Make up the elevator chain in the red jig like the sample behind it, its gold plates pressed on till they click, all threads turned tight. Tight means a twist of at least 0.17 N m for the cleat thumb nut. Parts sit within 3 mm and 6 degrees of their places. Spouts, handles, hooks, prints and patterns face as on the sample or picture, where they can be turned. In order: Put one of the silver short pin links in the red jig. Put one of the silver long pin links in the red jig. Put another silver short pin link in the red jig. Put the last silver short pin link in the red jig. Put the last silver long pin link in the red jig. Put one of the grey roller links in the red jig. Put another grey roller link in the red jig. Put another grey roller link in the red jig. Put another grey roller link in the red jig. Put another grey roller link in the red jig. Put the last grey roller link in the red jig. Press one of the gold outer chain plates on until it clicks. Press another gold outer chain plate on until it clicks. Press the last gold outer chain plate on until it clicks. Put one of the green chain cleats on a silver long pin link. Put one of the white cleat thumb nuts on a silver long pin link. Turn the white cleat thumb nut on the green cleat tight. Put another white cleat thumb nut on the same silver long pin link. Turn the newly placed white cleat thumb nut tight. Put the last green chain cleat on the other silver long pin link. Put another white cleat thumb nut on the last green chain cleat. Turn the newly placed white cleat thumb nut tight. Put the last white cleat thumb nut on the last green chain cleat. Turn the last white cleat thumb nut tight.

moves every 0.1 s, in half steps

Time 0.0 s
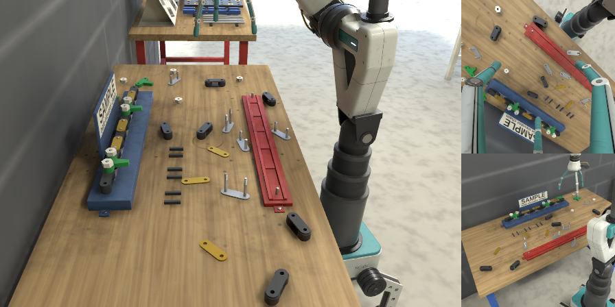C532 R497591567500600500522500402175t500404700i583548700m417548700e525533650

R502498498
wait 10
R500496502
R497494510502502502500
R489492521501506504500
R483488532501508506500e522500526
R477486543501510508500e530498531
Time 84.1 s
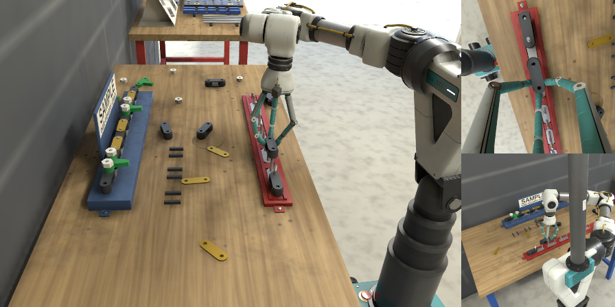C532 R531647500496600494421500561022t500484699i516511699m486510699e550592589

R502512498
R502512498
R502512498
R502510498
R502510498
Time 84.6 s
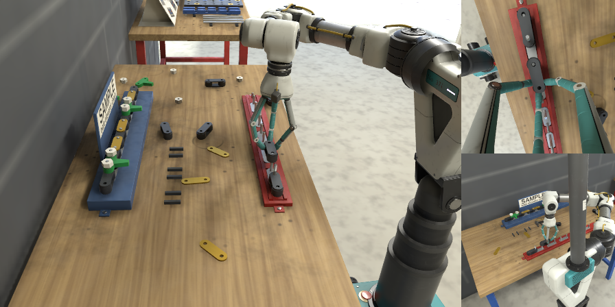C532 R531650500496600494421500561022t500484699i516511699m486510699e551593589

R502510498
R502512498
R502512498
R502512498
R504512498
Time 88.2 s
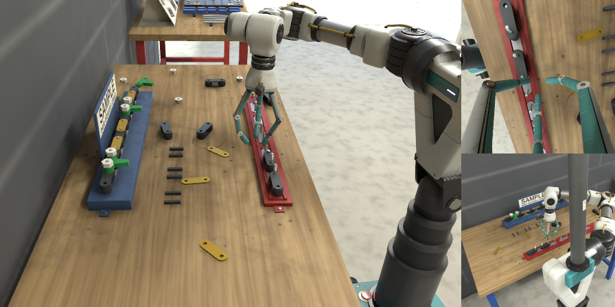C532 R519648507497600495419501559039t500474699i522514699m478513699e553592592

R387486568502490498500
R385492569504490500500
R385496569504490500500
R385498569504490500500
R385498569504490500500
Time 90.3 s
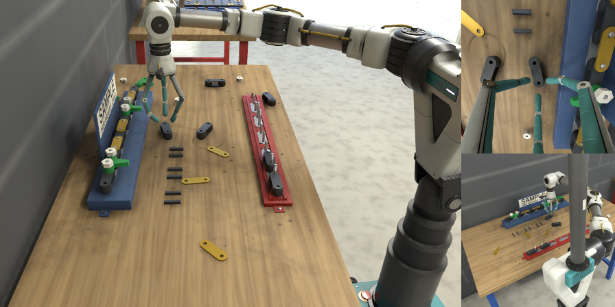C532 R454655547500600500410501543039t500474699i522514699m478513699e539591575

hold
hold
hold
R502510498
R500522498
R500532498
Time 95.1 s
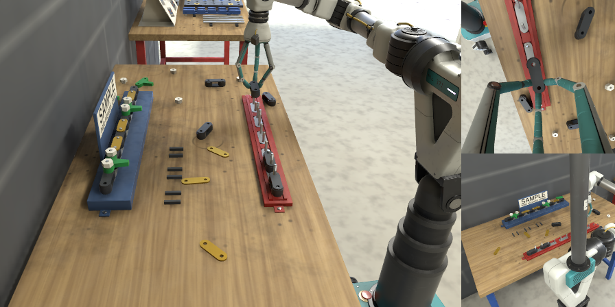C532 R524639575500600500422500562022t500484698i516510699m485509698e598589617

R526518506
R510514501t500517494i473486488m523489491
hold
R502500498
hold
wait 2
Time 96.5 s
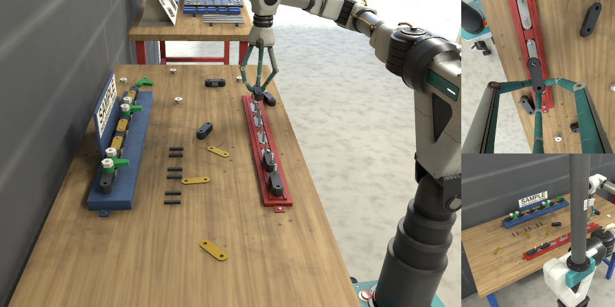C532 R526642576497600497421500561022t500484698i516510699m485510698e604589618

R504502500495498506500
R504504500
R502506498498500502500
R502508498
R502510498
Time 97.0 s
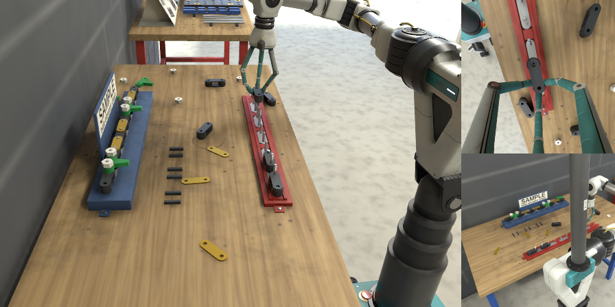C532 R526644576495600495421499561022t500484698i516510699m485510698e607590619

R502510498
R502510498
R502510498
R502510498
R502510498
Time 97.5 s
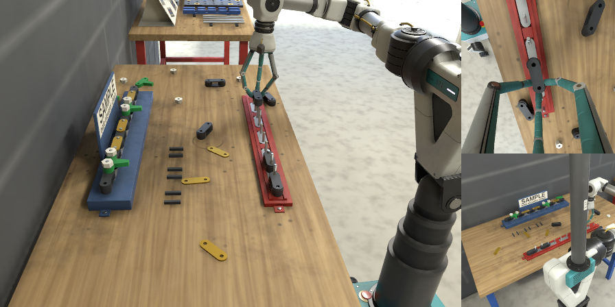C532 R526647576495600495421499561022t500484698i516510699m485510698e608590619

R502510498
R502512498
R504512498
R504510498
R502510496
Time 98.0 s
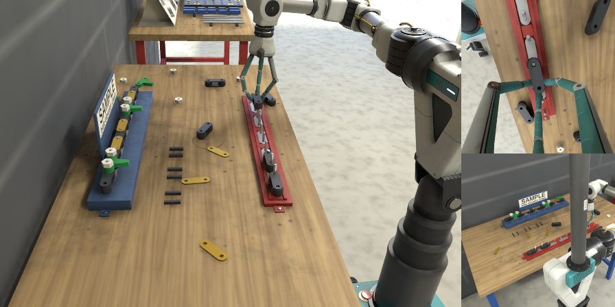C532 R526650576495600495421499561022t500484698i516510699m485510698e609590619

R502510496
R502510498
R502510498t500516495i473487488m523491492
R502510498
R502510498
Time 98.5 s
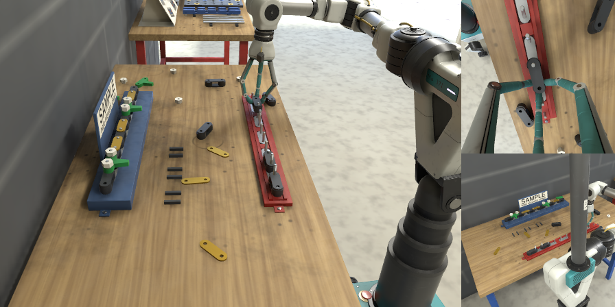C532 R526653576495600495421499561022t500485698i515511699m485511699e609590619

R502510498
R502510498
R502512498
R502512498
R502510498
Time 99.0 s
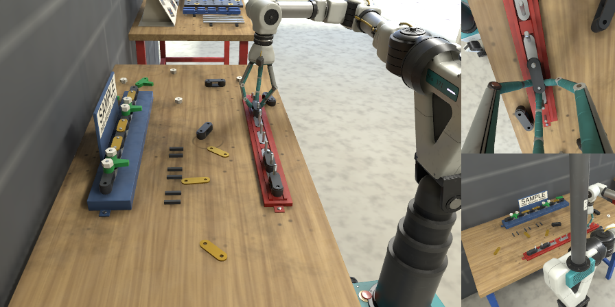C532 R526657576495600495421499561022t500485698i515511699m485511699e609590619

R502508498
R502506498
R502504498
hold
hold
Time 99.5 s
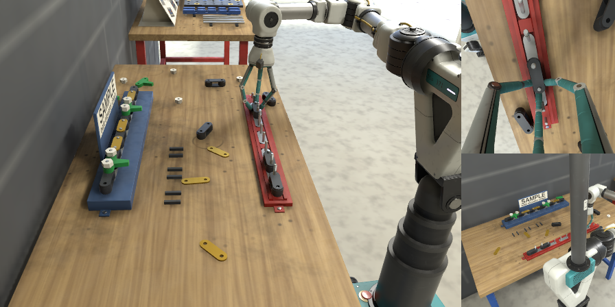C532 R526658576495600495421499561022t500485698i515511699m485511699e610590619

Ri472486487
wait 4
R502498498t500508498i485493495m512495497
Rt500501500i500500501m500500501
Rt500499500i501500500m499501500
Rt500499500i501501500
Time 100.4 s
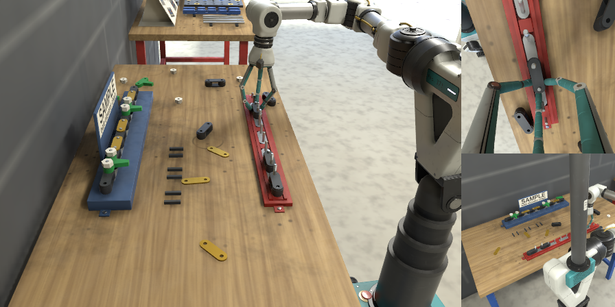C532 R526658576495600495421499561026t500483699i517512700m483511700e610590619

R502498498t500498499i501501499m499501499
Rt500498500i502501500m498501500
Rt500498500m498501500
Rt500498500i501500500
R502486498t500497500m499500500
R504468498t500497501i501499500m499499500
R506454503500516500500
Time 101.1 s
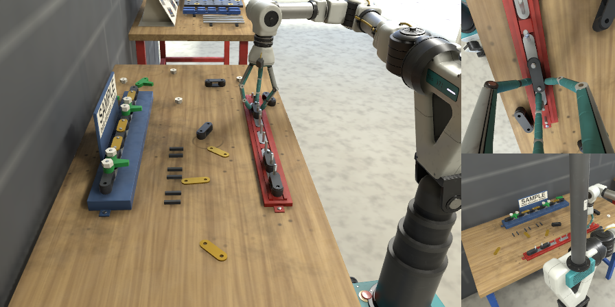C532 R526657576495600495421499561032t500478699i519512700m481512699e610590619

R511450509502546500500e510506503
R517458514502574498500m499500500
R519468516500590498500
R520478518500598498500
R520484520500600498500
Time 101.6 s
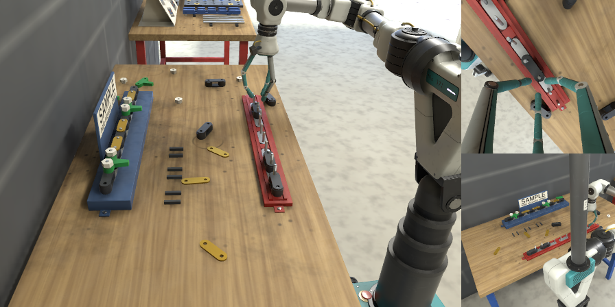C532 R529649580495600498458499591033t500477700i520512700m480512699e612590619

R522488522500602498500
R522490522500602498500
R522494522500602498500
R522496522500602496500e516504502
R520496522498602498500
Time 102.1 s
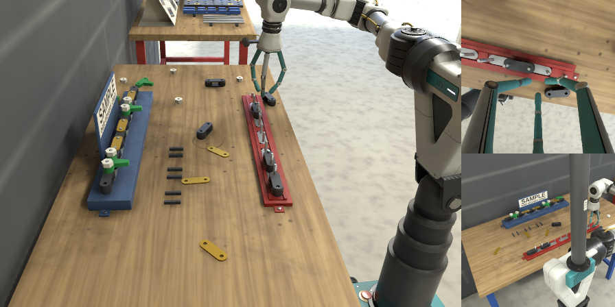C532 R533648585496600502530500595033t500477700i520512700m480512699e616589619

R520496522498602498500
R522498522498602498500
R522500522498602498500
R522502522498602500500e528504501
R522504524498602500500
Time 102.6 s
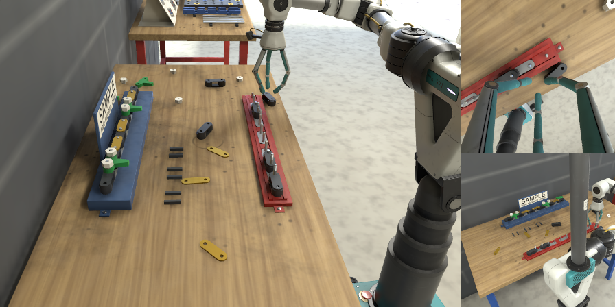C532 R537648589499600502583500556033t500477700i520512700m480512699e621589620

R522504522498602500500
R520508522498602500500
R520514518498598500500
R517522516500592500500e524498498
R513524511500572500500e522502500
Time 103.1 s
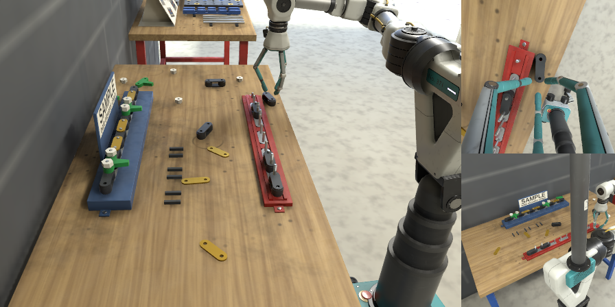C532 R541650594500600500599500486033t500477700i520512700m480512699e626589619

R508522505500544500500e510502499
R504514500e510502501
hold
hold
hold
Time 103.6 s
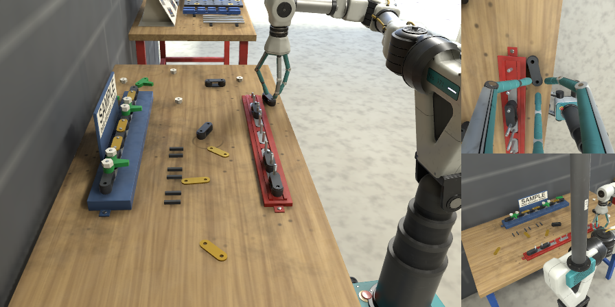C532 R542655595500600500592500461033t500477700i520512700m480512699e628590619

hold
hold
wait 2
R500508500
R498522502
R498532502
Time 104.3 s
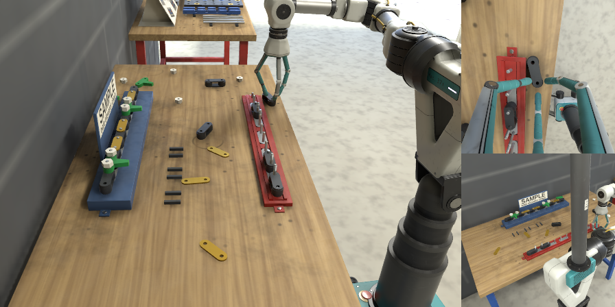C532 R542657596500600500592500462033t500477700i520512700m480512699e628589619

R498534500
R500528498
R502520498
R502510498
hold
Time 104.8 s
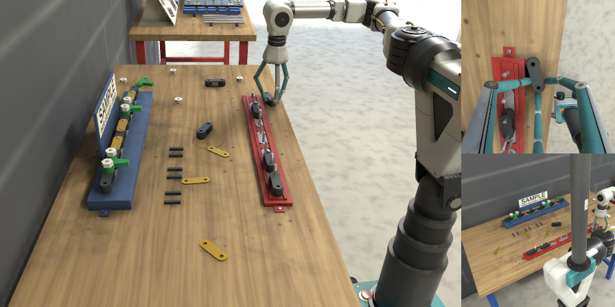C532 R541662596500600500592500462033t500477700i520512700m480512699e627589619

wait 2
Rt500505500i496497500m504498500
hold
Rt500505500i495497500m504498500
Rt500501500i500500499m504498501
Rm504498500
Rt500505498i494497498m504498498
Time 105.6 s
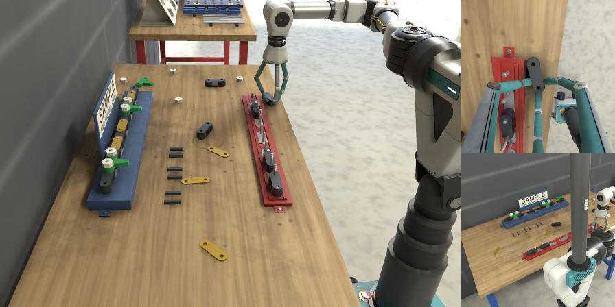C532 R541662596500600500592500462026t500481700i518510700m484509700e627589619

Rt500512496i484491495m511493495
Rt500515495i479488493m515490493
R502490498i481488494m516490494
R502480498m517491494
R493462493500508502500i482488493m518491493
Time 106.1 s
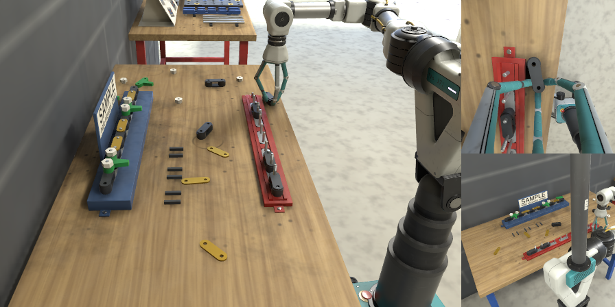C532 R541661596500600500592500462022t500483699i516510700m485508699e627589619

R475442486500518502500t500515495i481487492
R454428476500528500500
R435420466500534500500t500516495i478487491m519490493e414510500
R429430461500536500500t500518494i476485489m521488491
R437450466502530500500t500519494i474485489m522488491
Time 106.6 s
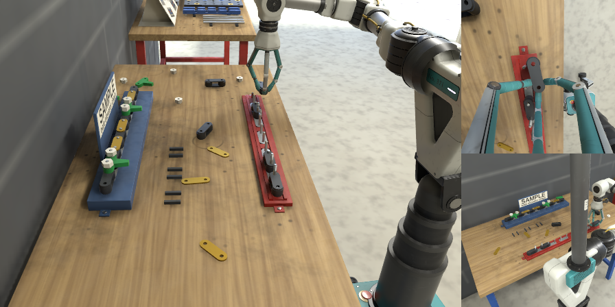C532 R531649591500600500584500445022t500483699i516509700m486509699e615590619

R456474474502520500500
R477494486
R493504493i475484489
hold
hold
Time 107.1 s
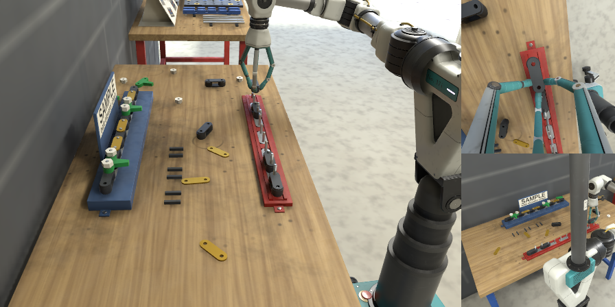C532 R525647588500600500578500438022t500483699i516509700m486509698e608590619

hold
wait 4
R500496498502502498500
R498498498504502496500
R496502498509504493500
R496502498511504491500
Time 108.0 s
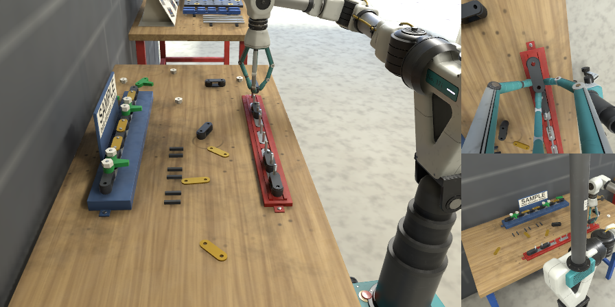C532 R525647588502600502578500437022t500483699i516509700m486509698e606590618

R498502498511504493500
R500502498507502495500
R502504498504502496500
R502504498
R502506498
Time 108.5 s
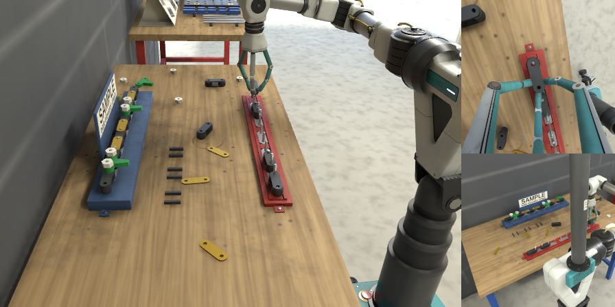C532 R525649589506600507577500436022t500483699i516509700m486509698e602590618

R502506498i474484488
R502508498
R502510498
R502510496
R502510496
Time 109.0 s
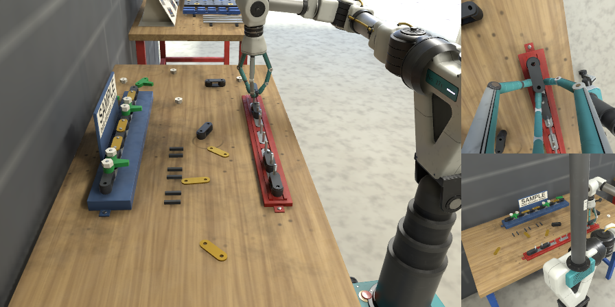C532 R525651589506600507576500436022t500483699i516509700m486509698e602590618

R502510498
R502510498
R502510498
R502510498
R502510498
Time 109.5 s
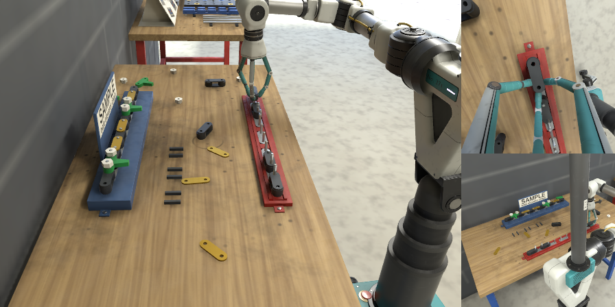C532 R525654589506600507577500436022t500483699i516509700m486509698e602590618

R502510498
R502510496
R502510496
R502510498
R502508498
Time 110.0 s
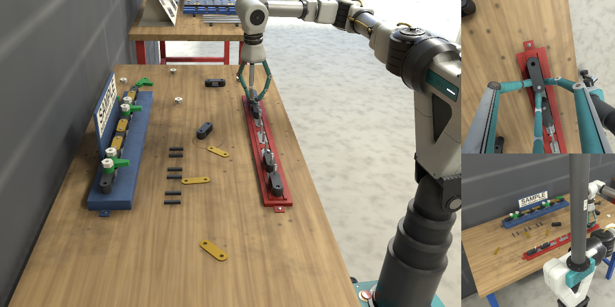C532 R525657589506600507577500436022t500483699i516509700m486509698e602591618

hold
hold
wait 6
R502498498t500509497i486492495m511494496
Rt500499500i500500501m500500501
Ri501500500m499500500
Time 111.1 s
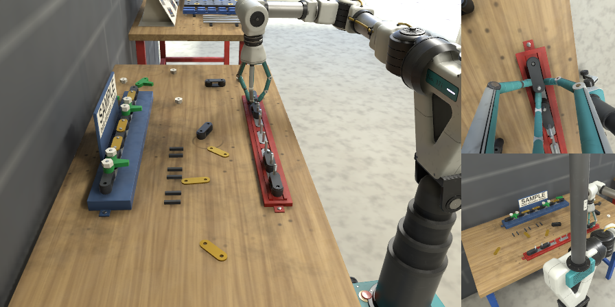C532 R525658589506600507576500436025t500482699i517510701m485509699e603591618

Rt500499500i501501500m499501500
Rt500499500i501501499m499501499
Rt500498500i502501500m498501500
Rt500493500i505503499m494503500
hold
Rm494503501
Ri501500500m496503501
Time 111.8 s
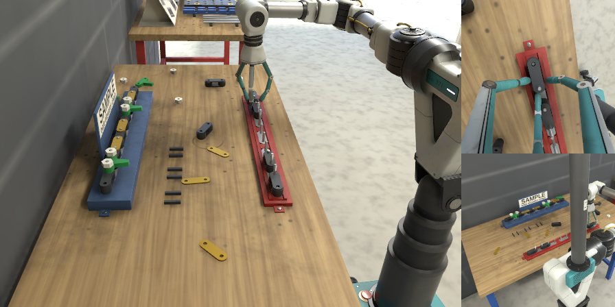C532 R525658589506600507576500436038t500474699i523513699m479512699e603591618

R502488498m496503501
R500470500
R486456517500506500500
R464450543498522502500m501500500
R441456571498540504500m502499500
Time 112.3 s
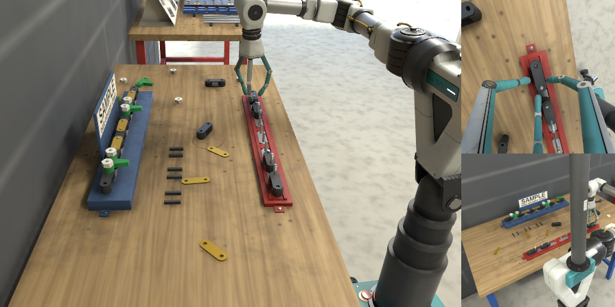C532 R522653591506600507574500433041t500474699i523513699m475515700e601590617

R423468591498558504500
R416480600497570506500
R412488606499576506500
R411494608499578508500
R412496606501578508500
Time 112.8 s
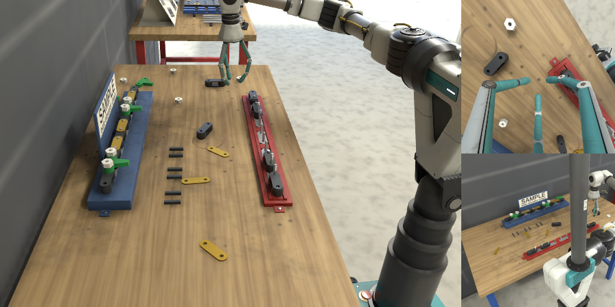C532 R504649612505600501534499406040t500474699i523513699m477514700e589591614

R412500604501576508500
R414504600503574508500e405490459
R427512587503564506500e410490455
R446520565506546505500
R468522541504526504500
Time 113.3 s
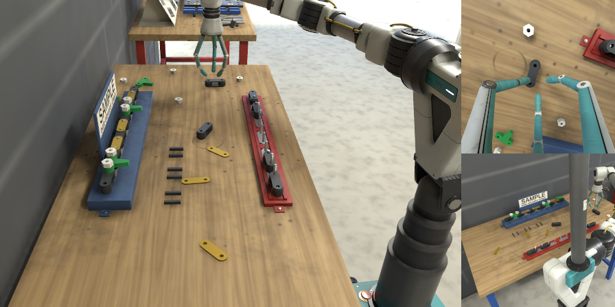C532 R487651632502600499486499401040t500474699i523513699m477514700e572590606

R486520519504512502500
R497514506
hold
hold
hold
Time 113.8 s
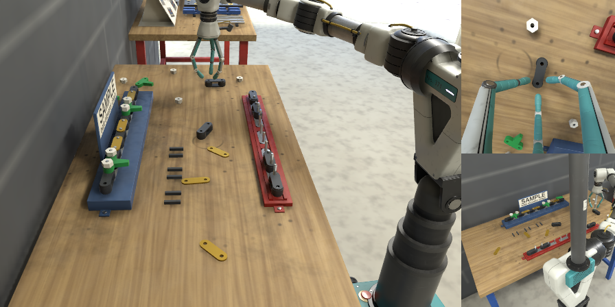C532 R485655635501600500480501402040t500474699i523513699m477514700e570590605

hold
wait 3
R502508498
R500520498
R500530498
R500532498
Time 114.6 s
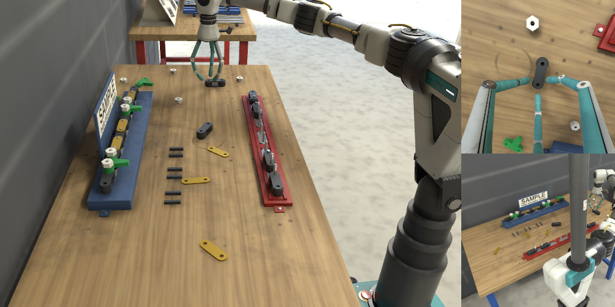C532 R484658635501600500481501402040t500474699i523513699m477514700e570591605

R502526498
R502518498
R502510498
R502502496500500502500
hold
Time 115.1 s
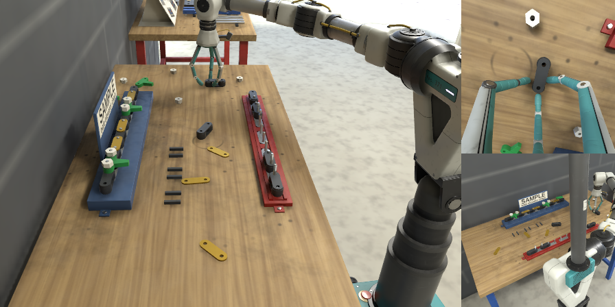C532 R484662635501600500481501402040t500474699i523513699m477514700e569593605

R504496496
hold
hold
Rt500504500i496498500m504497500
hold
Rt500504500i496498500m504497500
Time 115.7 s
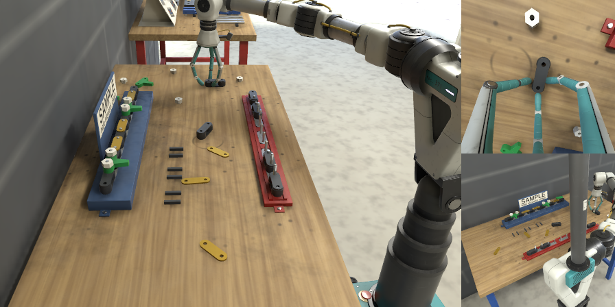C532 R484662635500600500481500402033t500477699i520512699m480511700e570593605

Rt500504500i496498500m505498500
Rt500504500i496498500m505498500
Rt500504500i496498500m505498500
Rt500499500i499500500m500499500
Rt500506498i491495497m509494497
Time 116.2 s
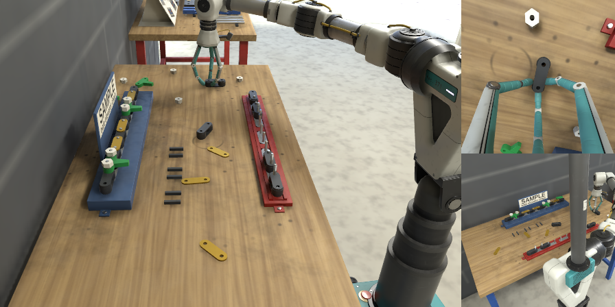C532 R484662635500600500481500402026t500480699i517510700m484509700e570593605

Rt500514496i482490493m518489493
Rt500519493i476486489m525486489
R504490496
R505480494i477486490
R510466483500496500500
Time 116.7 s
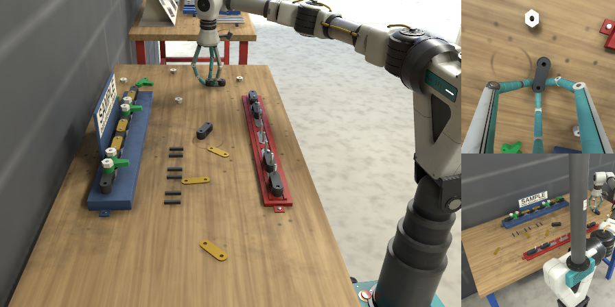C532 R484661634500600500481500402022t500483698i515509699m486509699e570593605

R520454460500488500500
R532450435500478500500
R543452412500466500500
R548458400500458500500
R550464392500452500500
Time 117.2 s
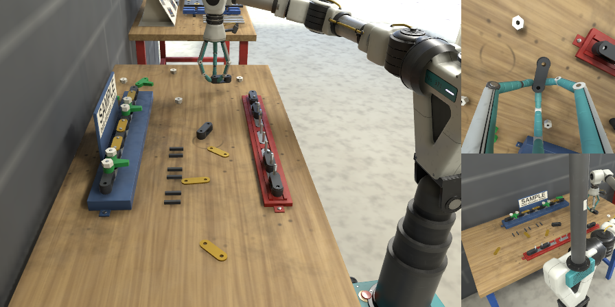C532 R491652620499600501501501400022t500483698i516509699m486509699e579591610

R550470392498450498500
R552472393498450498500
R550472394498452498500
R550472394498452498500
R550472394498450498500
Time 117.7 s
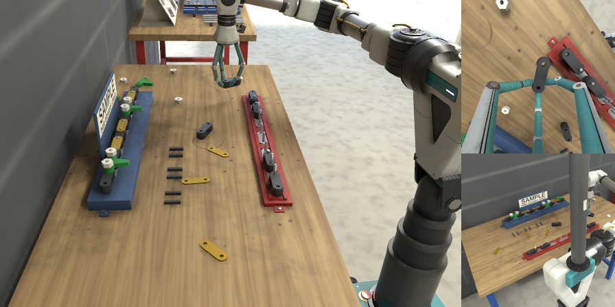C532 R501647598500600501536501407022t500483698i516509699m486509699e587591614

R550472394498450500500
R550472394500450500500i476487490m523486490
R550472394500450500500
R550472394500450498500
R548472394498452498500
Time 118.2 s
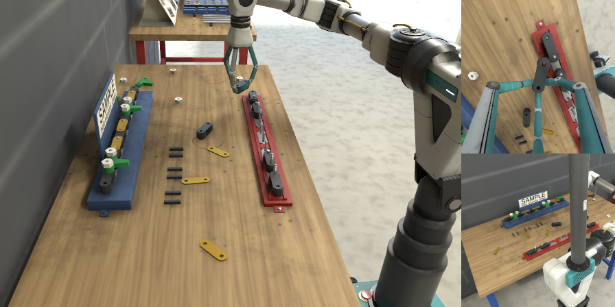C532 R511642576499600501567501426022t500483698i515509699m485508699e589591614

R550472394498452498500
R550474394498452500500
R550474392500450500500e477494492
R550476394500450500500e469490487
R550478392500452498500
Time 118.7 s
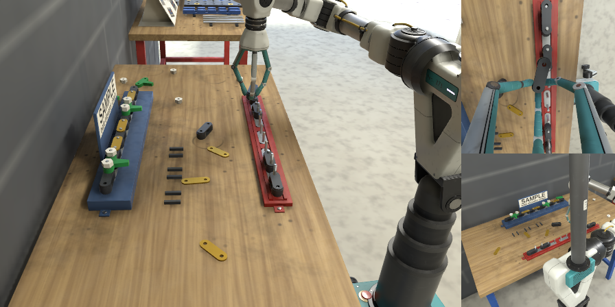C532 R521638554499600501589501454022t500483698i515509699m485508699e584590612

R550486392500456498500
R545498406500464498500
R535514429498474500500
R522522456498484500500
R512522479
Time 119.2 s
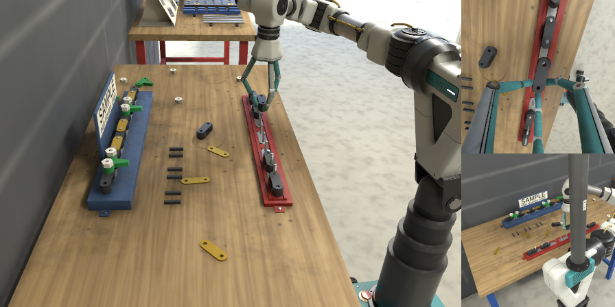C532 R528640538499600500597501475022t500483698i515509699m485508699e576590609

R505514490
R502506496
hold
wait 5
R502498500502500500500
R502502502506502501500
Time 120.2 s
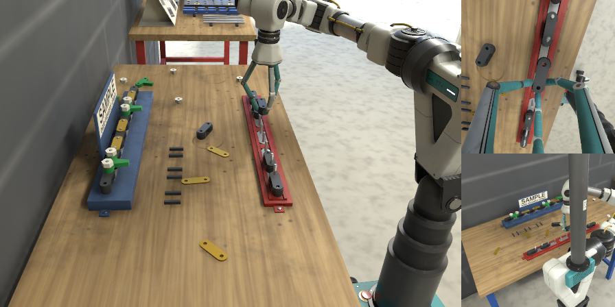C532 R528641538500600500597500475022t500483698i515509699m485508699e576590609

R502504502
R502506500506502501500
R502506500
R502508498
R502510498
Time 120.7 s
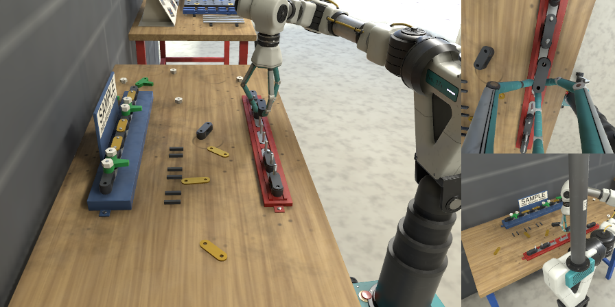C532 R528643538499600503597501474022t500483698i515509699m485508699e575591608

R502510498t500516495m524487490
R504510498
R504510498
R502510498
R502512498
